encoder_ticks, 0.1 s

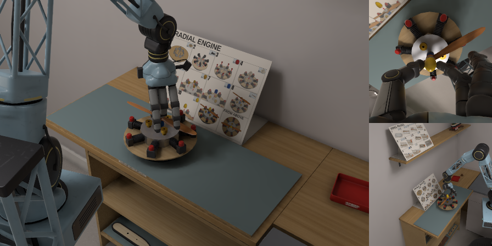R joints -11 19 -30 124 14 41 118, 553 -133 1064, 0 0 -100, -83 -56 0, 25, tips 0 -25 175, 30 95 176, 0 23 177, -30 94 176. Torso joints 560. Base. Camera -526 -553 1844, 77 24 -59, 31 -95 1
1920,2259,1704,3456,2209,2514,3387,25,0,-25,175,30,95,176,0,23,177,-30,94,176,560,0,0,2048

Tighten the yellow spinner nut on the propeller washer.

1925,2257,1711,3456,2204,2515,3361,23,0,-25,175,30,95,176,0,23,177,-30,94,176,560,0,0,2048
